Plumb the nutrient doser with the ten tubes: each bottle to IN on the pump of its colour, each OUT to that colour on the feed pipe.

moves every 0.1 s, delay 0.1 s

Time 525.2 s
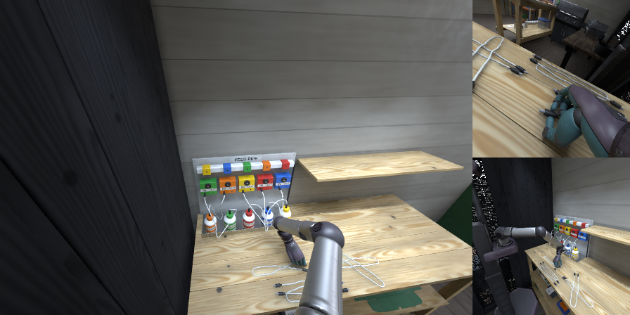C528 R587729376532594509528500404004t518533606i518560608m506543574r490541566l479539559e576622335

Rt500496500i501495500
Rt501503498i501497498
Rt501514494i502490493m500500497r500500498l500500498
Rt502522489i503484488r500500497
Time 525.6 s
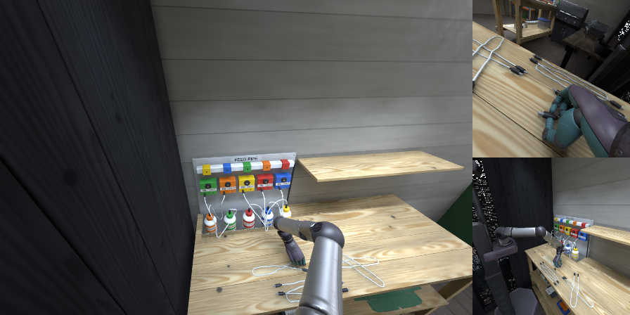C528 R587729376532594509528500404004t518531606i519556607m506543574r490541566l479539559e576622335

R500496499t502521488i504482487m500500497l501500497
R500489499t502521488i505480487m500500497r500500497e504496498
R500479499i504480486m500500497r500500497l501501498
R499467499m500500497l501500498
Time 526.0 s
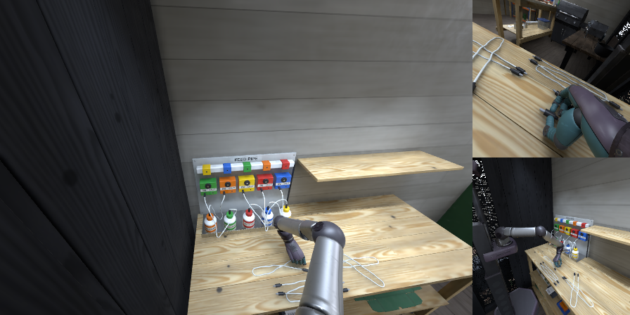C528 R587727376532594509528500404001t518534606i518557608m507544570r490540562l479539556e576621334

R500466499t502521487i505480485m500500497r500500497l500500498
R500477499
Ri505480484m500500497r500501497l500500498
hold
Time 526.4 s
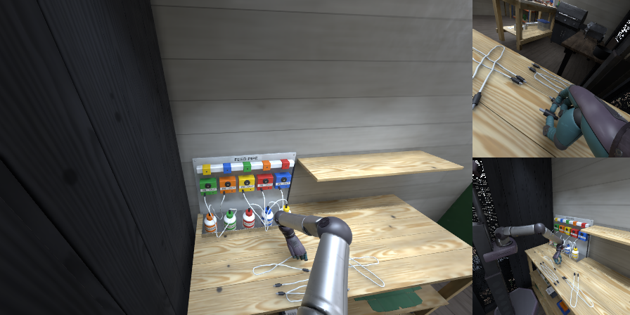C528 R587718376532594510528500404001t518534607i518557608m507544567r490540559l479540554e578614333

Rm500500497r500501498l500501498
hold
Rm500501498r500501498
hold
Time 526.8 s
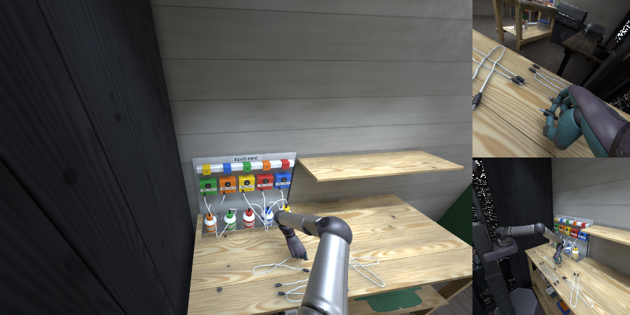C528 R587718376532594509528500404001t518534607i518557608m507544564r490541557l478541552e578613333

Rt501521486m500501499r499501499l500501499
hold
hold
hold
